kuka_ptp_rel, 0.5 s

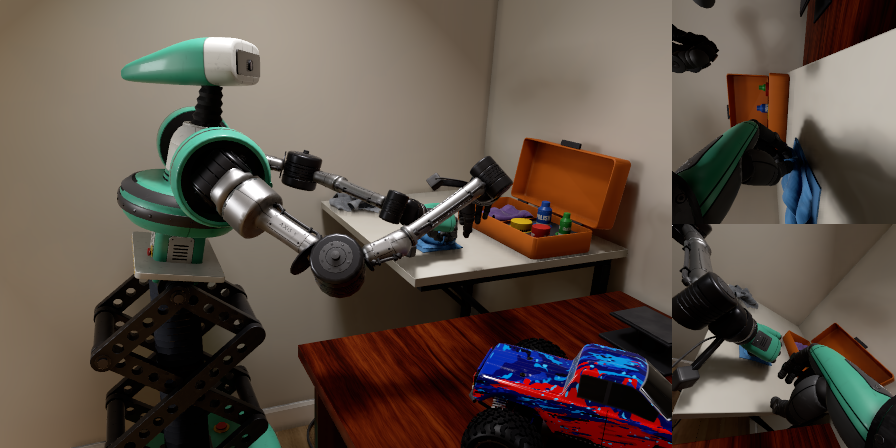R joints 57 48 -14 81 98 -85 -50, 583 -291 116, 15 30 -94, 42 84 34, 28, tips 15 25 124, 21 68 126, 4 68 125, -13 68 121, -28 70 110. L joints 87 -18 -89 54 9 -88 40, 623 -131 31, 43 63 -65, -90 40 -20, 0, tips 16 -44 124, 21 -60 126, 4 -50 125, -13 -51 122, -28 -53 110. Torso joints 189. Base. Camera -102 -1298 498, 33 89 -31, 94 -35 1

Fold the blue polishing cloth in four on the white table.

R: GRIP(28.3)
L: PTP_REL {A1 0.37, A2 -0.66, A3 0.45, A4 -0.83, A5 0.13, A6 -0.35, A7 -0.30}
L: GRIP(30.1)
L: SET_thumb({thumb_x -0.6, thumb_y 15.9, thumb_z 0.8})
L: SET_index({index_x 0.1, index_y -8.6, index_z 0.8})
L: SET_middle({middle_x 0.0, middle_y -12.3, middle_z 0.1})
L: SET_ring({ring_x 0.0, ring_y -14.0, ring_z -0.5})
L: SET_little({little_x 1.4, little_y -12.9, little_z -1.3})
